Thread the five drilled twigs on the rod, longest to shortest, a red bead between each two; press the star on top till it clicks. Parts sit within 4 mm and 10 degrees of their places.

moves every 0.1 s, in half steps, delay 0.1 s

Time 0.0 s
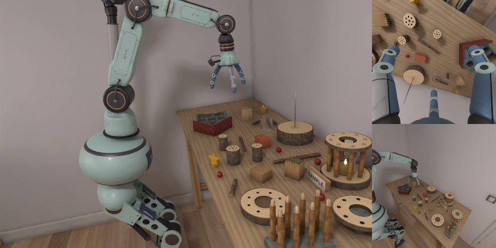C520 R535568546500600500494500600142t500418647i571541647m429541647e452480547

hold
B503498500
B512492500
B524484500
B535476500
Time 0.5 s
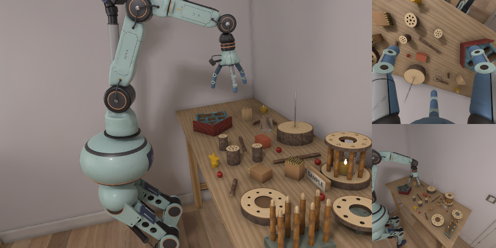C520 R540567543500600499494501600142t500418647i571541647m429541647e457480544

B543471501
B547469501
B547469500
B543471500
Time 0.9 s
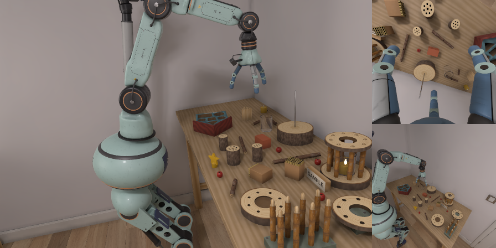C520 R561568531500600500494500600142t500418647i571541647m429541647e477480532

B536475500
B527482500
B516489500
hold
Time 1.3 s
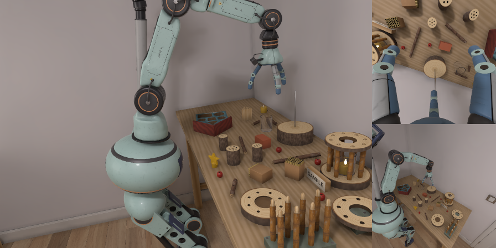C520 R575568522499600500494500600142t500418647i571541647m429541647e491480524

hold
hold
hold
hold
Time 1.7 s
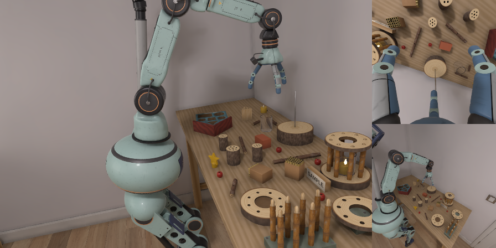C520 R573568523500600500494500600142t500418647i571541647m429541647e490480524

hold
hold
R502504499t500503500i497498500m503498500
R505508496t500512500i490494500m510494500
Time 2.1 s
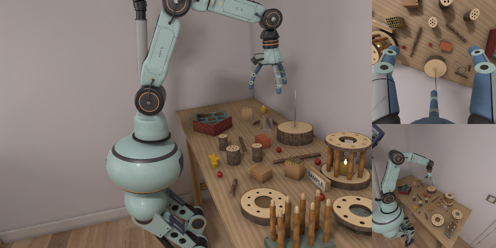C520 R574568523500600500494500600142t500419647i570540647m430540647e490480524

R505508496i490494500m510494500
R505510496t500510499i491495499m509495499
R507514496t500506500i491495500m509495500
R508518493t500505500i490495500m510495500
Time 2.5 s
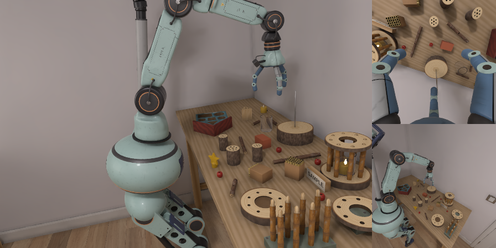C520 R575571522500600500494500600116t500433647i557533647m443533647e492481524

R512522492t500505500i490494500m510494500
R514526492502498499500t500507500i490494500m510494500
R514526490t500508500i490494500m510494500
R516528489t500508500i490494500m510494500
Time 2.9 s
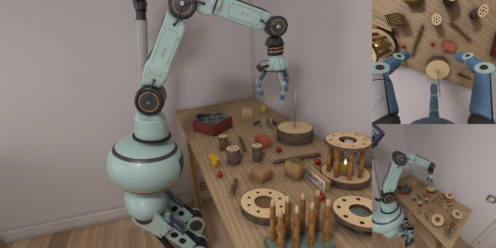C520 R578576520500600501493499600092t500441647i545526647m455526647e496483523

R517532489t500508500i490494500m510494500
R517534489t500509500i490494500m510494500
R519534488499498498500t500509500i489494500m511494500
R519534488t500511500i489494500m511494500
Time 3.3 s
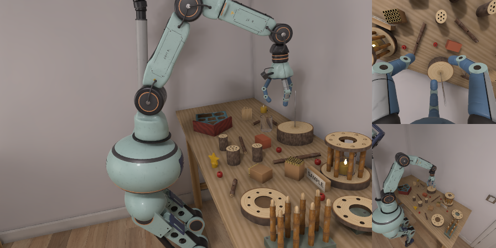C520 R582583517500600500492500600066t500452647i533519647m467519647e502486522

R519534488t500512500i495497500m505497500
R519534488t500512500i495497500m505497500
R517536489t500512500
R517536487500498500500t500503499i495497498m506497498
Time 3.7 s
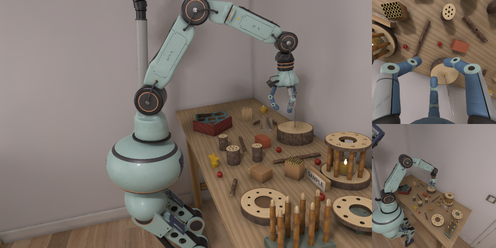C520 R586591515500600500492500600045t500467647i525515647m475515647e508490521

R519534486t500509497i486492495m514492495
R519534488t500503499i496498499m503498499
R519534488t500510498i492495497m508495497
R519534488t500500502i507504503m493504503
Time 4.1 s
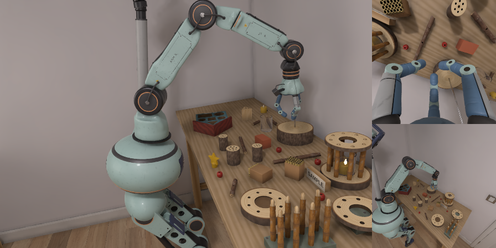C520 R590599512500600501491499600027t500474645i517510644m483510644e514495519

R517536487498498501500
R517536487
R519534488
R519534488i501501500m499501500
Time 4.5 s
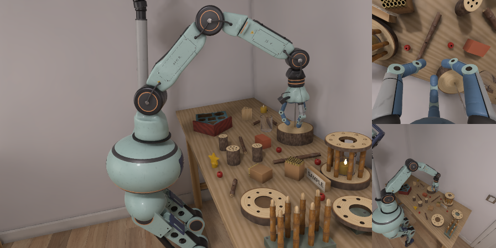C520 R594606509499600500490500599038t500473647i523513647m477513647e519501518

R519534488499498498500
R519534488
R517532489
R516530489
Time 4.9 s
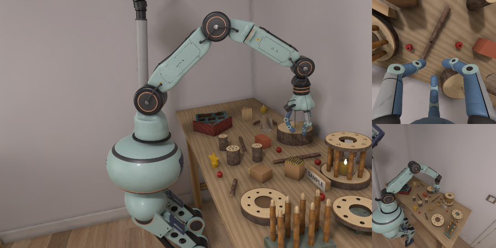C520 R598614507500600500489500599038t500473647i524514647m476514647e524506516

R516526489
R514526492
R512524492
R510522493500498500500
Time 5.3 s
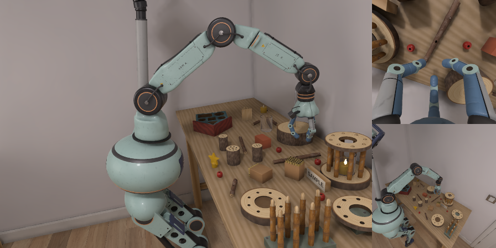C520 R601620505500600500489500599038t500473647i524514647m476514647e528511515

R508516493
R505510496
R503508497
R503508497
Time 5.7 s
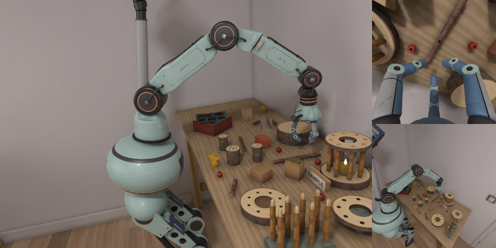C520 R603622504500600500488500599038t500473647i524514647m476514647e529514514

R504504499
R502502499
hold
hold
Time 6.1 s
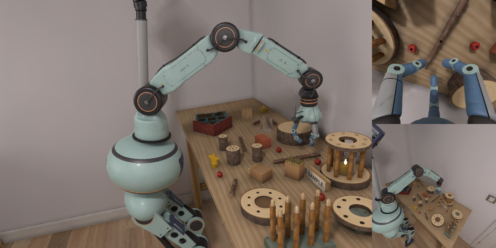C520 R603623503500600500488500599038t500473647i524514647m476514647e530515514

hold
R502508499
R504520499
R506538498500498500500
R508550498
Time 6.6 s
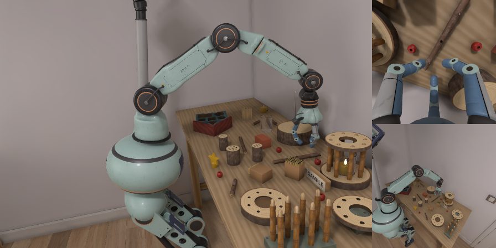C520 R604626503500600500488500599038t500473647i524514647m476514647e532518514

R506548498
R504536499
R502522499
R500516500
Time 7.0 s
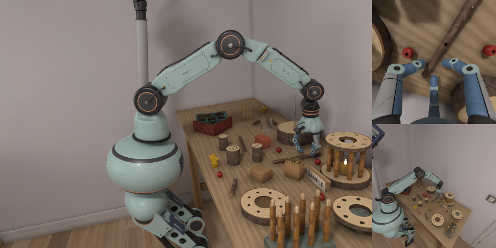C520 R605635503500600500487500599038t500473647i524514647m476514647e535523513

R500514500
R498514501
R500512500
R500510500
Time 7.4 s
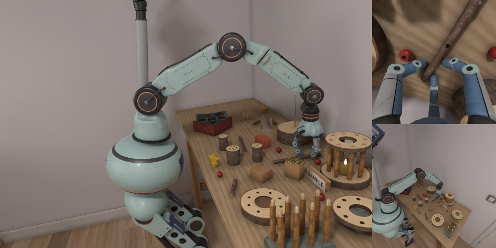C520 R605638503500600500487500599038t500473647i524514647m476514647e535524513

R500508500
hold
Rm499500500
Rt500499500
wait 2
R500500500t500499500
R499496498
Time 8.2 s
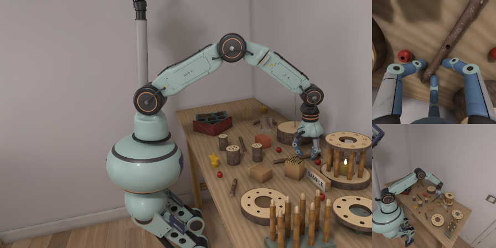C520 R605639503500600500487500599039t500473647i524514646m476514646e535524513

R499494498
hold
Rt500501500
hold
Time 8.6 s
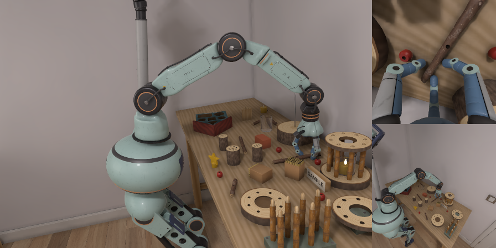C520 R605638503500600500487500599039t500473647i524514647m476514646e535524513

hold
R500502500
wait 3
Rt500514500i496497500m504498500
hold
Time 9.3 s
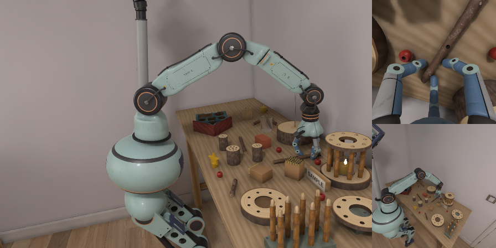C520 R605638503500600500487500599038t500473647i524514647m476514646e535524513

Rt500512500
Rt500508499i498499500m502498500
Rt500511498i497498499m503496500
Rt500514496i496496499m505494499
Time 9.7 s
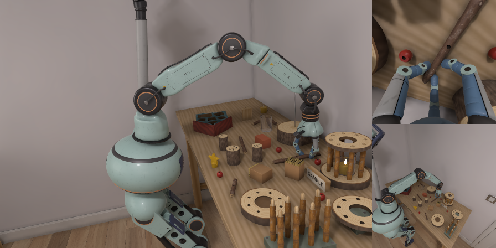C520 R605638503500600500487500599027t500485648i521513647m479514647e535524513

Rt500515494i495494498m506492498
Rt500515492i495490497m507489497
Rt500515490i494487496m507487495
Rt500515488i494485494m507484493
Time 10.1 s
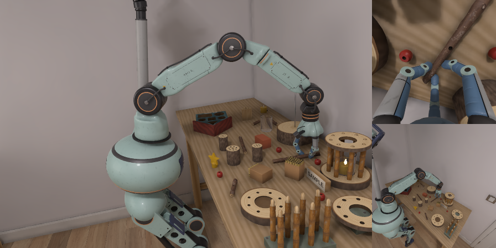C520 R605638503500600500487500599025t500488648i520515647m480514648e535524513

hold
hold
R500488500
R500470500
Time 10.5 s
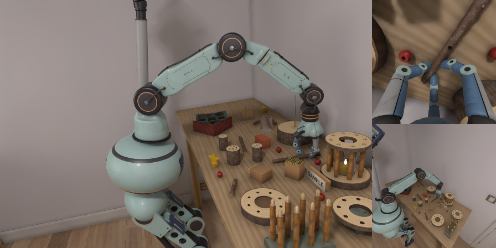C520 R605638503500600500487500599024t500485646i520512646m480511646e535523513

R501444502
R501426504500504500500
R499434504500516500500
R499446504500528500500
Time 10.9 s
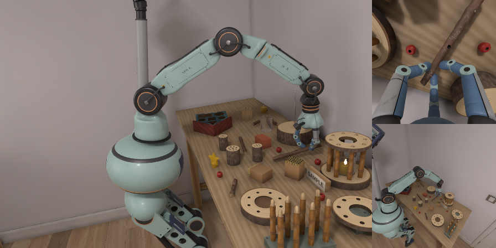C520 R605625503500600500490500599021t500485646i517511645m482511645e531516514

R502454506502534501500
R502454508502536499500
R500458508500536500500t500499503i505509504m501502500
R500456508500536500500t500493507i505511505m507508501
